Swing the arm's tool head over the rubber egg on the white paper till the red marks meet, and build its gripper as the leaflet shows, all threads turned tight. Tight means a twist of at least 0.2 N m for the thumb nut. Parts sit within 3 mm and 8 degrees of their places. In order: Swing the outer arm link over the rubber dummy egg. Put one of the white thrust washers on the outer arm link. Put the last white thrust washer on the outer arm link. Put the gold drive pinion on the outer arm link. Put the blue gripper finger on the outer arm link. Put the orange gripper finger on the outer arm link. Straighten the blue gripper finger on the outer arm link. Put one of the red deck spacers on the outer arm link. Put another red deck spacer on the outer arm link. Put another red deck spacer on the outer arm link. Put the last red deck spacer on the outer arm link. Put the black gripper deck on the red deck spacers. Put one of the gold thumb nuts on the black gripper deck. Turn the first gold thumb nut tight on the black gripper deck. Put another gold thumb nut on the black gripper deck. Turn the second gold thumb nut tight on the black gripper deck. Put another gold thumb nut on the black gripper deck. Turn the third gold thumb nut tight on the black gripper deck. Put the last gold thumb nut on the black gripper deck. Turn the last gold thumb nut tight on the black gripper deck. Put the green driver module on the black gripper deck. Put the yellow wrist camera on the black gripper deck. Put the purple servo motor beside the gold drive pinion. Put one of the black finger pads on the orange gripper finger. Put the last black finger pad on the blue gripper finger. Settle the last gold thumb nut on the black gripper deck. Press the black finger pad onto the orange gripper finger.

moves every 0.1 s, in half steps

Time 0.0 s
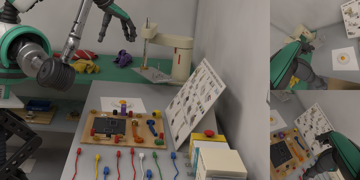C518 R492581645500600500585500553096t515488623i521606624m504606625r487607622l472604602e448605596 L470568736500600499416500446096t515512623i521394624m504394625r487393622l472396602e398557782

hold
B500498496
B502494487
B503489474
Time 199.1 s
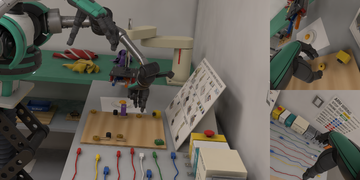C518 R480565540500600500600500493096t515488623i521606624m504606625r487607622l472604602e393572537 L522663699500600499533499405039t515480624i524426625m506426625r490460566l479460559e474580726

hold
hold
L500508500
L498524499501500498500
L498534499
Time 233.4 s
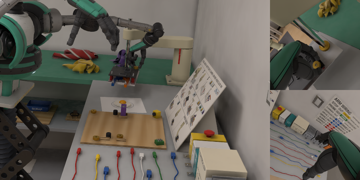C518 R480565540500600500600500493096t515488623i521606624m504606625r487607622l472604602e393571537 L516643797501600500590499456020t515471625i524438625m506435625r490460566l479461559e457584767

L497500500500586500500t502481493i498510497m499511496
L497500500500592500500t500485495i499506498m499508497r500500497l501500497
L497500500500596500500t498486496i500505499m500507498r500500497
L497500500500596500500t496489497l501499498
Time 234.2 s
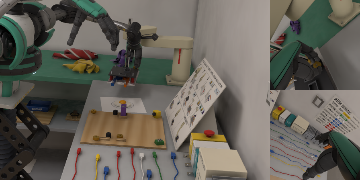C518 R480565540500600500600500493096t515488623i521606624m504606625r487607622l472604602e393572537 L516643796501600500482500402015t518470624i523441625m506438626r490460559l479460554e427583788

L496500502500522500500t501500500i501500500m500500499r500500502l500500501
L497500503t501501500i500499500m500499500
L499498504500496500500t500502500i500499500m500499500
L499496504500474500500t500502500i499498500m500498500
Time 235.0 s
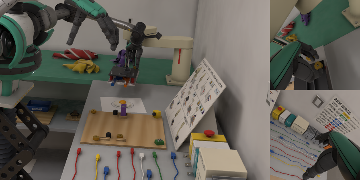C518 R480565540500600500600500493096t515488623i521606624m504606625r487607622l472604602e393572537 L516643797502600500523500403032t517477624i524432625m506430625r490460563l479460557e437580783

L500500500499404502500r500500502l500500502
L502498501500404500500t499499500r500500502
L502498501500406500500r500500502
L500500500500414500500l500500501
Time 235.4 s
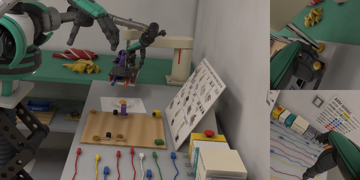C518 R480565540500600500600500493096t515488623i521606624m504606625r487607622l472604602e393572537 L516643797501600500580499440033t515477624i524430625m506429625r490460565l479460558e453582771

L500500500500426500500r500500501
L500498500500454500500
L499498502500482500500
hold
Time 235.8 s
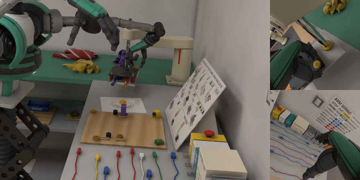C518 R481565540500600500600500493096t515488623i521606624m504606625r487607622l472604602e393572537 L516643796501600500596499473032t515477624i524430625m506429625r490460566l478460559e461586762

hold
L499502502t500499500m500502500
L500504500t500495500i500503500m500505500
L500504500m500505500
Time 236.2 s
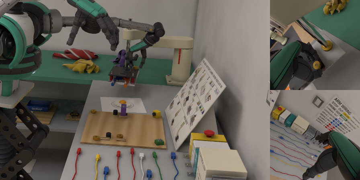C518 R480565540500600500600500493096t515488623i521606624m504606625r487607622l472604602e393572537 L516643797501600500596499473030t515476624i524430625m506431625r490460566l478460559e461586762

Lt500496500i500503500m500505500
Lt500496500i500503500m500504500
L500500500500504500500t499496500i500503500m500503500
L500500500500528500500i500503501
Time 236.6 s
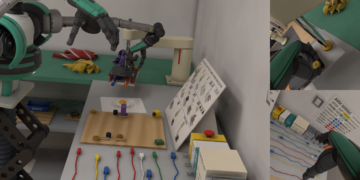C518 R480565540500600500600500493096t515488623i521606624m504606625r487607622l472604602e393572537 L516644797501600500596499472021t516471624i524435625m506436626r490460566l478460559e461586762

L500500500500556500500t499500500i500499501e457468553
L499498502500578500500t501490497i499503499m500506497r500500499l501500499
L497500500500588500500t501480493i499508497m499511495r500500497l501500497
L498498499500594500500i499508497
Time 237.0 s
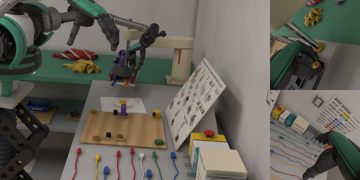C518 R480565540500600500600500493096t515488623i521606624m504606625r487607622l472604602e393572537 L516644797501600500569499428017t517470624i523438624m506437625r490460565l479460558e450580774

L497498500500596500500m500510497r500500497
L496498502500596500500t498483495i499502500r500500497l500500498
L496498502500594500500t497484495m500509497l500500498
L496498502501584498500t497485495r500500497l500499498
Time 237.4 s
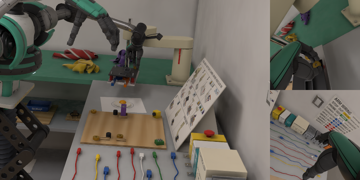C518 R480565540500600500600500493096t515488623i521606624m504606625r487607622l472604602e393572537 L516644796501600499507499400015t518469624i523440624m506438626r490460561l479460555e434581785

L496498502501570498500t497489497i500501500m500506498l500500499
L497498503500544500500t499496499m501502499r500500501
L497498503500518500500t500501500i500500499m501500500l500501501
L497498503500502500500t500501500i500499500m500499500
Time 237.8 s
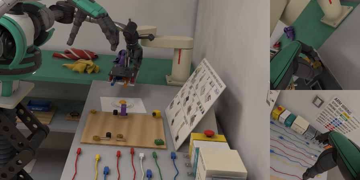C518 R480565540500600500600500493096t515488623i521606624m504606625r487607622l472604602e393572537 L516644796501600500472500404017t519470624i523439625m507437626r490460561l479460554e425583789

L497496503500492500500t499502500i500498500m500498500l500500501
L497496503500468500500t499502500i500498500m500497500
L500498503500442500500t498505500i500494500m500493500r500500501l500500501
L502498501500422500500t496506500i500494501r500500502l500500502e574478466
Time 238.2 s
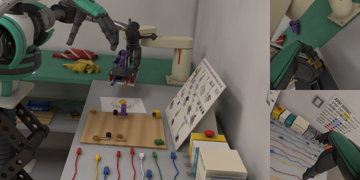C518 R480564540500600500600500493096t515488623i521606624m504606625r487607622l472604602e393572537 L515643797501600500494500400024t519474625i523436624m507433626r490460562l478460555e430582787

L502500501500410500500t496505500i500495501
L502498501500406500500t497502500i500497501r500500502
L500500500499404502500t499500500r500500502l500500502
L500498500499404502500
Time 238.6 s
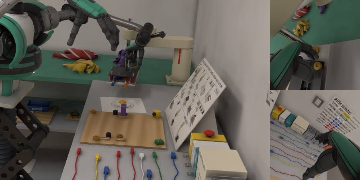C518 R480565540500600500600500493096t515488623i521606624m504606625r487607622l472604602e393572537 L516643797502600500558499418033t515478625i523430626m506429626r490460564l478461557e446580777

L500500500499408502500t500496500i500503500m500504500r500499502l501500502
L500500500500418500500t500494500i500506500m500506500
L500500500500430500500m500506500
L499500502500458500500t500495500i500505500m500506500
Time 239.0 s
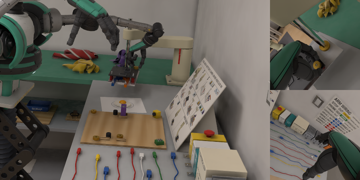C518 R480565540500600500600500493096t515488623i521606624m504606625r487607622l472604602e393572537 L516643796501600500594499466023t515473625i523435626m506434626r491460566l479461559e459585764

L499502502t500497499i500502499m500503499
Lt501489497i500505498m500506497r499500498l500500499
L500500503500506500500t501486496i499506498m499507497r500500497l500500497
L500500503502528501500
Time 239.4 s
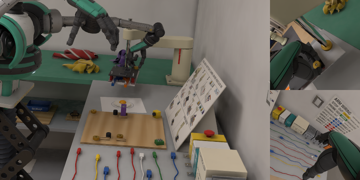C518 R480565540500600500600500493096t515488623i521606624m504606625r487607622l472604602e393571537 L516643796501600499596498471018t515470624i523439624m506436625r490460564l479460558e461586762

L499500502502554501500t501489497i499503499m500506498r500500497
L499500502500576500500t501488497i500503499m500507497r500500497l501499498e441466563
L499500502500590500500t500487496l501499498
L497500500500596500500t499486496i500504499m500508497r500500497l500499498
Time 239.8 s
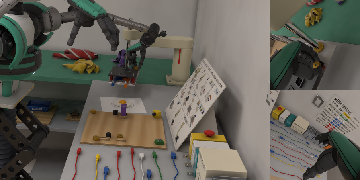C518 R480565540500600500600500493096t515488623i521606624m504606625r487607622l472604602e393572537 L516644797501600500569499428015t518469624i523441624m506438625r490460561l479460555e450580774

L497500500500596500500t497485496i499504499l500500498
L496500502500596500500t496487496m500506498r500500497l500500498
L496500502500594500500i499503499l500500498
L496500502500584500500t495489496i500502499m500505498r500499498l500499498
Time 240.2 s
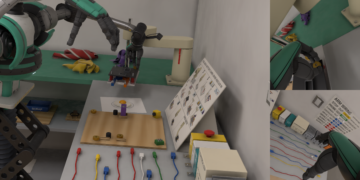C518 R480565540500600500600500493096t515488623i521606624m504606625r487607622l472604602e393572537 L516643796501600500507499400014t519469624i523441624m506438625r491460558l479459553e434581785

L496500502500570500500t496493498i500502500m500504499
L496500502501544498500t498498500i500501500m500501500r500500501l500500501
L496500505501518498500t500501500i499500500m500500499
L497498503t500501500i500499499m500499499
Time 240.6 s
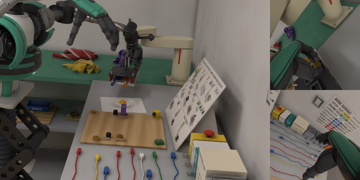C518 R480565540500600500600500493096t515488623i521606624m504606625r487607622l472604602e393572537 L516643796502600500472500404016t519470624i523440625m506437625r491459558l478459553e425583789

L497498503500492500500t500502500i500498500m500498500
L497498503499468502500t499502500i500498500m500497500
L500498503499444502500t499505500i500494501m500494501r500500501l500501501e555480479
L502498501500422500500t497506500i500493500r500500502l500500502
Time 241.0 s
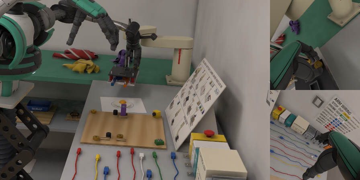C518 R480564540500600500600500493096t515488623i521606624m504606625r487607622l472604602e393572537 L515643797501600499493499400023t519473624i523437625m506434625r491460559l478459553e430582787

L502498501500410500500t497505500i500494500m500496500l500500502
L502500501499406502500t497502500i500496500r500500502l500500502e583490450
L502500501499404502500t498500500r500500502
L500498500502404501500l500500502
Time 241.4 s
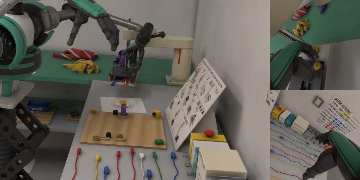C518 R480565540500600500600500493096t515488623i521606624m504606625r487607622l472604602e393572537 L516643797502600499558498418033t515478624i523430625m506430625r491460561l478460556e446579777

L500498500502408501500r499500502
L500498500500418500500r499500502l500500502
L500500500500430500500
L500500500500458500500r500500502
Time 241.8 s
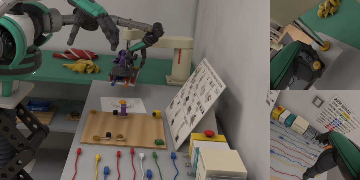C518 R480565540500600500600500493096t515488623i521606624m504606625r487607622l472604602e393572537 L516643796501600500594499466032t515477624i523430625m506430625r490460564l478460558e459585764

Lr500500502l501500501
hold
Ll501501501
Lt500497500i500501500m500502500r500500501
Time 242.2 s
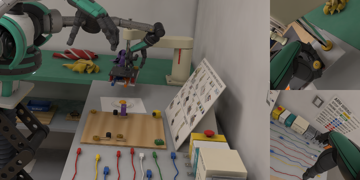C518 R480565540500600500600500493096t515488623i521606624m504606625r487607622l472604602e393572537 L516643796501600500596499472032t515477624i523430625m506430625r490460565l479460559e461586762

L499502502t500495500i500503500m500504500
Lt500495500m500504500
L500502500t500495500i500503500m500504500
Lt500496500i500503500m500504500
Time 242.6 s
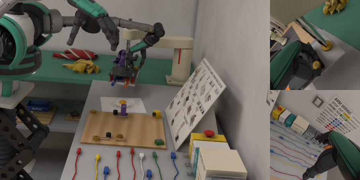C518 R480565540500600500600500493096t515488623i521606624m504606625r487607622l472604602e393572537 L516644797501600500596499472024t515472624i523433625m506434625r490460566l479461559e461586762

L500500500i500503500m500504500
L500500500500504500500t500501500i500503500
L499500502500528500500t500495499i500501500m500502499
L499500502500554500500t501485495i500504498m500506497r500500498l500500498
